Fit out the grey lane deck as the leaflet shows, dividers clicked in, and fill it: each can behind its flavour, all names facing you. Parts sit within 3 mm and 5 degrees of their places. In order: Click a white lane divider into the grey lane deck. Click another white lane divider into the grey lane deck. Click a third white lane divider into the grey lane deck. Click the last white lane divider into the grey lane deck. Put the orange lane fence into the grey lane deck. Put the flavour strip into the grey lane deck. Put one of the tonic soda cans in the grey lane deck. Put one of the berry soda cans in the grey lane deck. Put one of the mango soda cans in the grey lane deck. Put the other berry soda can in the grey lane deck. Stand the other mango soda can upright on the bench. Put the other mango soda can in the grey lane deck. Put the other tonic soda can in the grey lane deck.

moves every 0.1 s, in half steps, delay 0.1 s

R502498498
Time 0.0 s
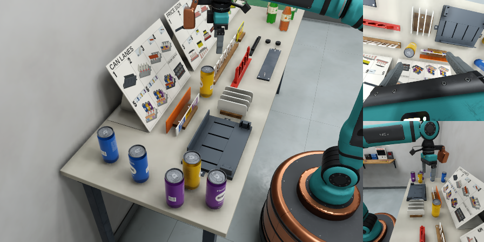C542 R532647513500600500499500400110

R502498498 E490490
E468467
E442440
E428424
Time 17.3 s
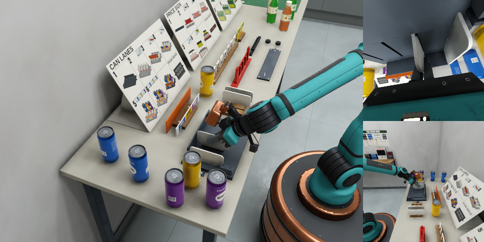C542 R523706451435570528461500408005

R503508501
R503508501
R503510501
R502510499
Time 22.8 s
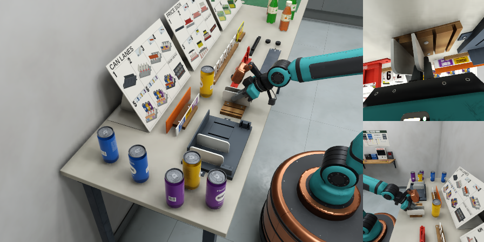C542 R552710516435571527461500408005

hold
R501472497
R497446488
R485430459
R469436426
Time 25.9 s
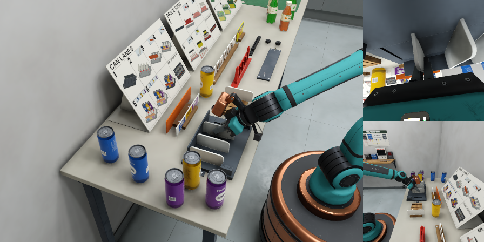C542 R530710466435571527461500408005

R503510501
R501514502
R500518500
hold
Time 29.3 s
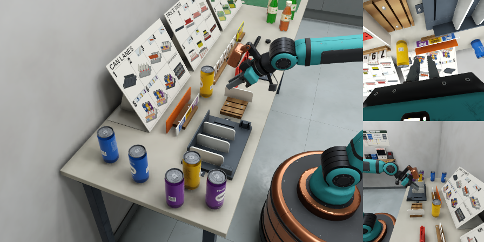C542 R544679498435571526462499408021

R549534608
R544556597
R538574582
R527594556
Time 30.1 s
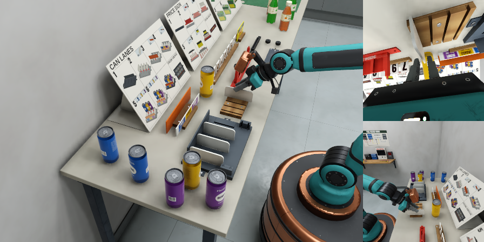C542 R555704523435571527462500408021

R503534501
hold
hold
hold
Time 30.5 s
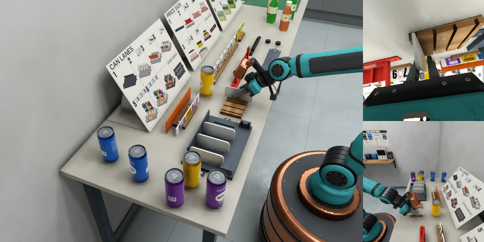C542 R555710523435571527461500408021

R502498499500500500480
hold
hold
hold
hold
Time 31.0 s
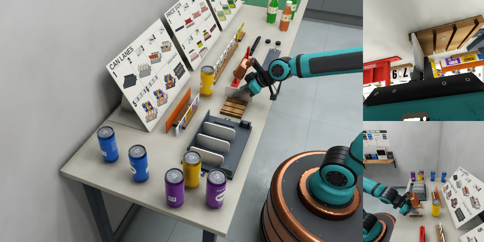C542 R555710523435571527461500408005

hold
R501474497
R497448488
R482436458
R468442424
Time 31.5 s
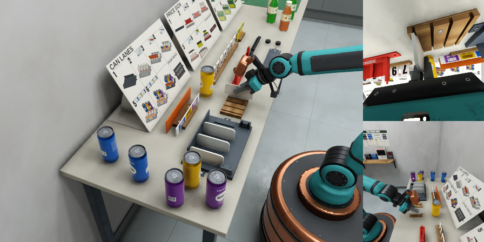C542 R554705522435571527461500408005

R456458401
R452470392
R450480388
R452484388
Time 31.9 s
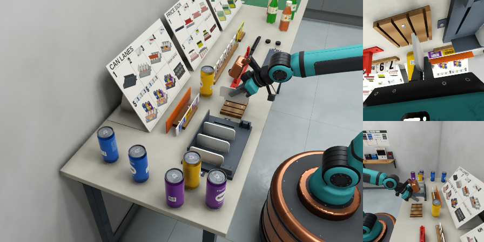C542 R546698504435571528461501408005

R451494390
R455508400
R470532430
R486550462
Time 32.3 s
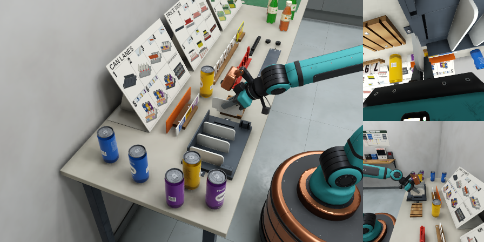C542 R537697485435571528461501408005

R497552488
R501538497
R502518499
hold
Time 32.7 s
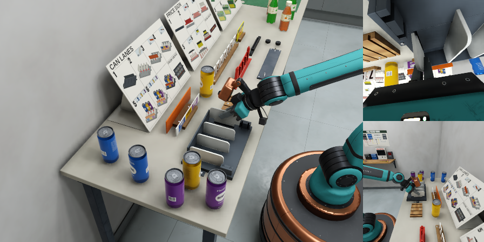C542 R536706482435571527461500408005

R502500499
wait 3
R503500501
R503504501
R502508499
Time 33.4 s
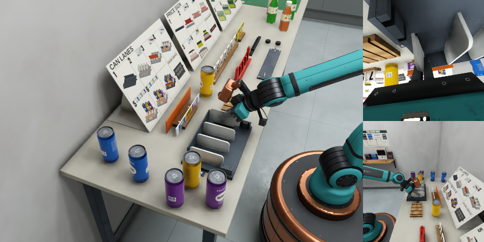C542 R536707482435571527461500408005

R500510500
R500510500
R502508499
R502508499
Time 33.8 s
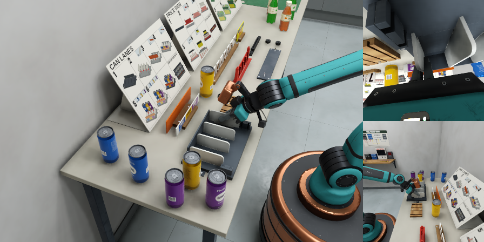C542 R536709482435571527461500408005

R503510501
R503510501
R503512501
R503516501
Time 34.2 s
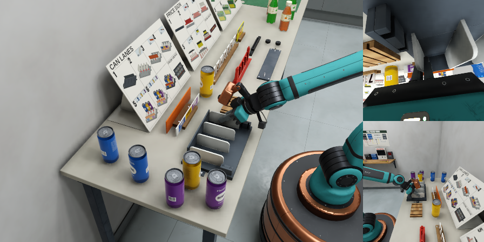C542 R536710482434570527462500408005

R500516500
hold
R501514502
R501508502
R501504502
R503498501
R502496499
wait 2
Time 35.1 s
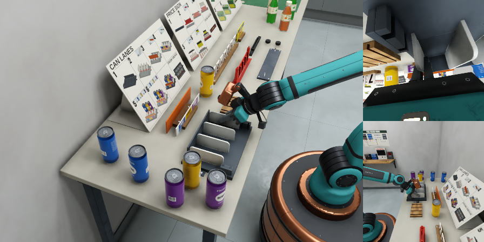C542 R536710482435571527461500408005

R502496499500500500516
hold
hold
hold
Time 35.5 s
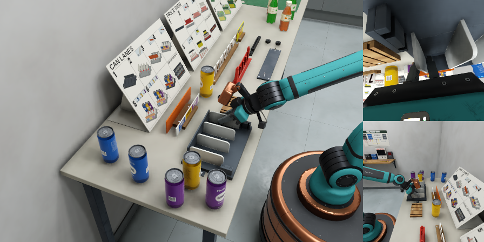C542 R536710482435571527462500408021

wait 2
R503472501
R501444502
R496420502499490498500
R489418500498480494500
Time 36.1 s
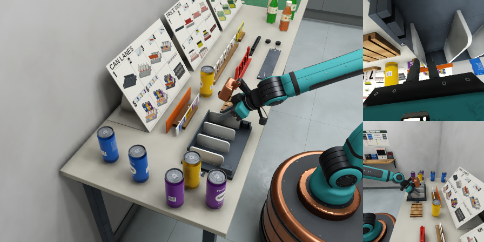C542 R536704482435571527462500408021

R481434501496468491500
R473456503497462491500
R469474507499458490500
R467482507500458490500
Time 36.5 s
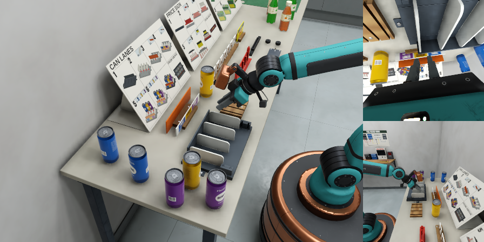C542 R532693482435575512481500402021

R465486509500458490500
R467490509499458490500
R466496509500458488500
R466498508501458488500
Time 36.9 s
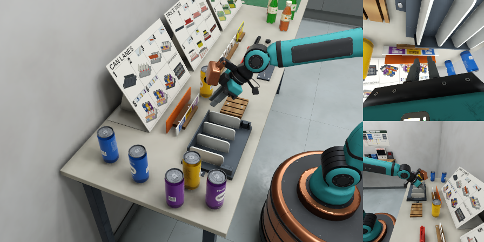C542 R525691484440580495509500400021

R465498510503458490500
R467500512504458491500
R466502512503460490500
R466502514504460489500
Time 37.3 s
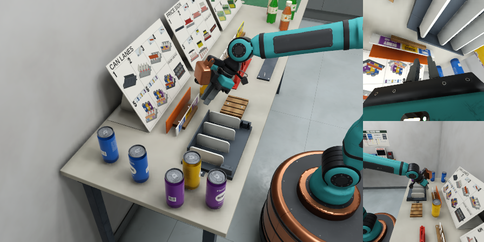C542 R519691486449584481536501407021

R463502515505458489500
R462504514507458490500
R460506516505458491500
R460506516506460492500
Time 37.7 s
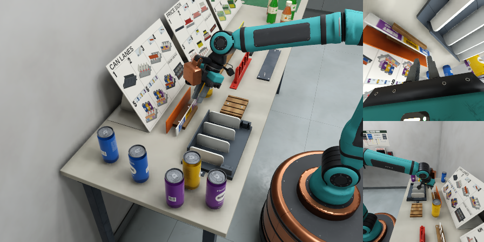C542 R511692489462588472559500420021

R458506518507460491500
R457508518510460492500
R454512519510458493500
R454516520508458494500
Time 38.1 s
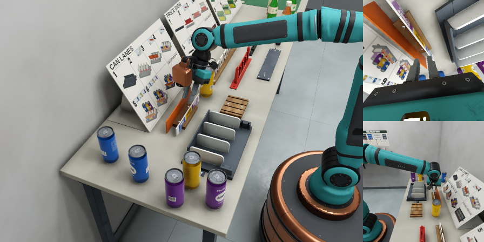C542 R503694492474591468579500438021

R459528518508462494500
R466542517508466495500
R480556509505478497500
R493562503
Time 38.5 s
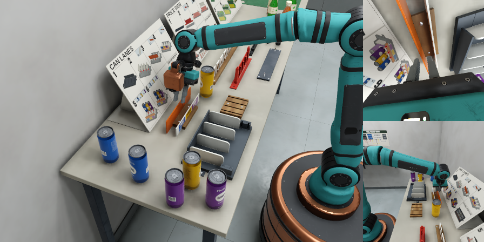C542 R495700496486594468591500459021

R502552499
R504536498
R502518499
hold
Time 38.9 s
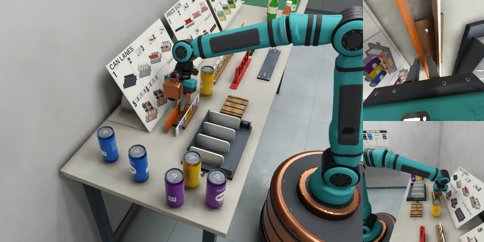C542 R495710496487594468592500461021

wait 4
R501496497
hold
hold
hold
R501498497503500501480
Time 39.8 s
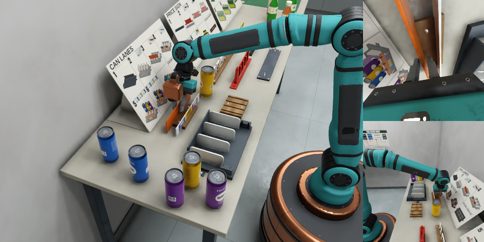C542 R495710496487594468592500461021

hold
R501498497500500500500
R502498499
hold
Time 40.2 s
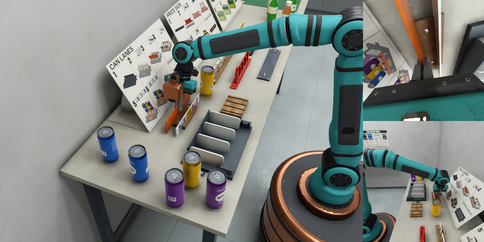C542 R495710496487594468592500461004

hold
R502472499
R506446493
R522420480
R542412461
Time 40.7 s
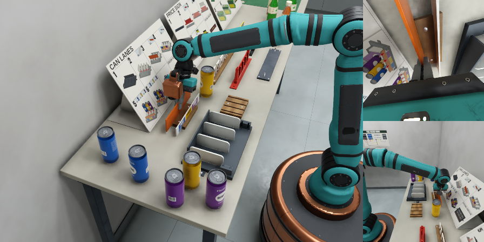C542 R495706496487594468592500461004

R560418442
R571432431
R578448423
R582458422
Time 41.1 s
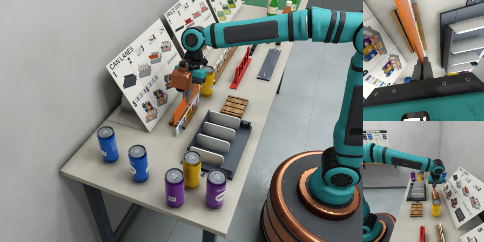C542 R505692486486594469592500461004

R585464418
R585470418
R585476418
R587482417
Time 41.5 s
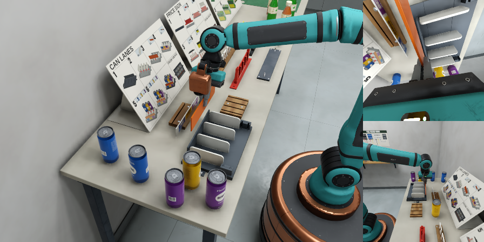C542 R520685471486594469592500461004

R587494417
R585508418
R574532429
R561552444
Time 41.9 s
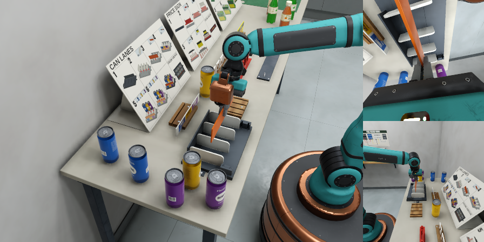C542 R536684456487594469592500461004

R537564465
R519564483
R507550495
R504532498
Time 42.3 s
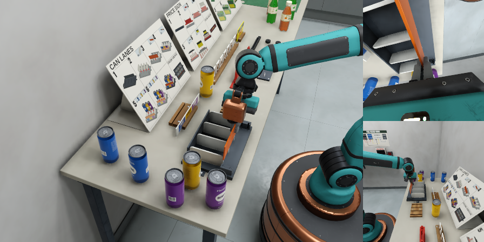C542 R544695448487594468592500461004

R503514501
hold
hold
hold
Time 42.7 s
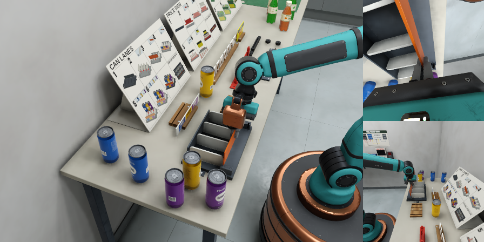C542 R544700448487594468592500461004

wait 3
R501498502
hold
hold
R502498499
hold
hold
R503500501
R503502501
R502506499
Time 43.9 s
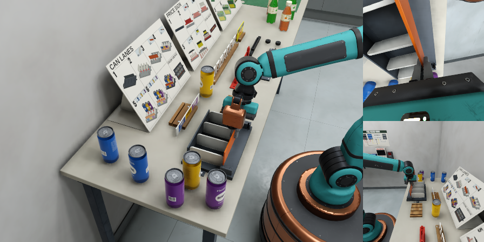C542 R544700448487594468592500461004

R502508499
R502510499
R503510501
R502514499
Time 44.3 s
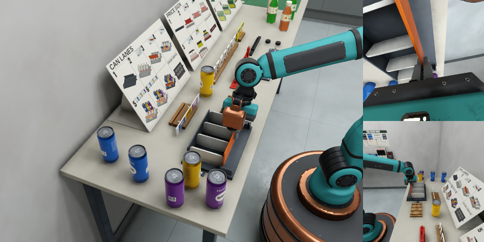C542 R544701448486594468592500461004

R502514499
R502510499
R502508499
R500508500
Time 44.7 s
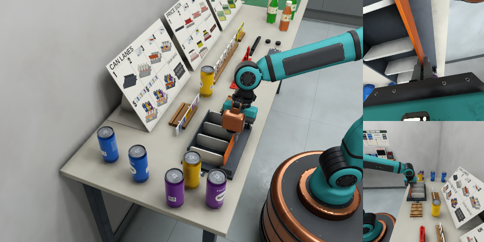C542 R544704448487594468592500461004

R500510500
R502510499
R502510499
hold
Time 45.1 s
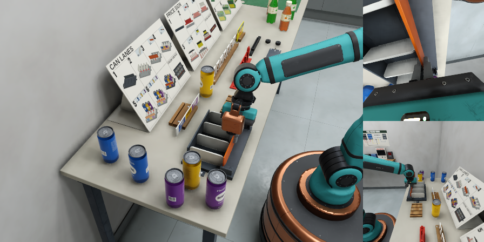C542 R544706448487594468592500461004

hold
hold
R502498499500500500510
R502498499500500500509
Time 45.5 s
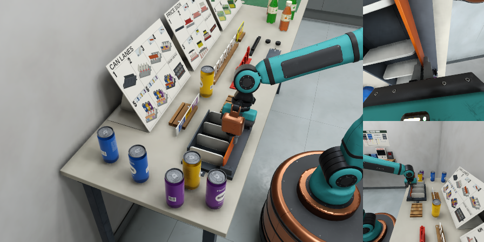C542 R544707448487594468592500461004

hold
hold
hold
hold
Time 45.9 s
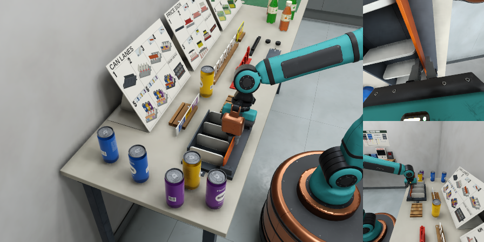C542 R544707448487594468592500461013

hold
R503474501500500500508
R503448501
R501414502499500503500
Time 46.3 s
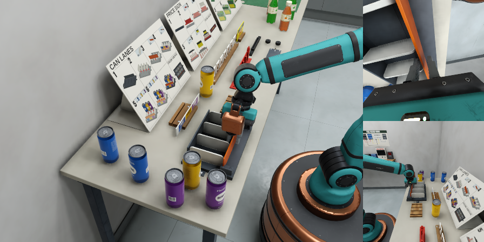C542 R544705448487594468592500461021

R493400505495500504500
R472412521489500505500
R446442542483500507500
R425482560482500508500
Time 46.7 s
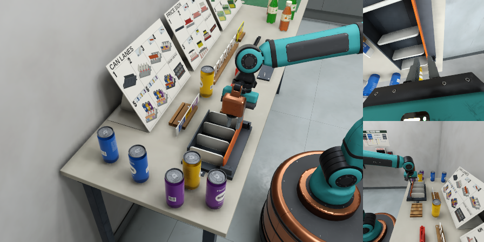C542 R541689450485592464592500461021

R416508568482500508500
R415522571482500508500
R413526571482500508500
R415526571482500508500
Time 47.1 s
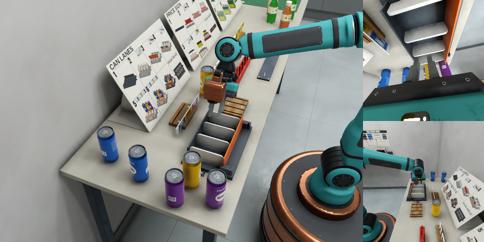C542 R525690463480586453592500461021

R415526571483500507500
R415524572484500509500
R418528569486500508500
R434542556488500507500
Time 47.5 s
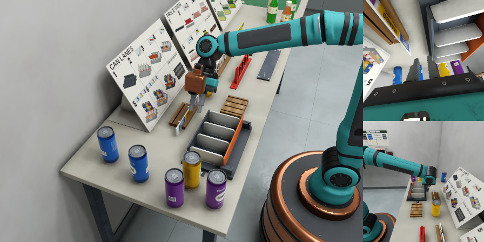C542 R509695476477579444592500462021

R453560539491500504500
R476568521
R490564508
R500548500
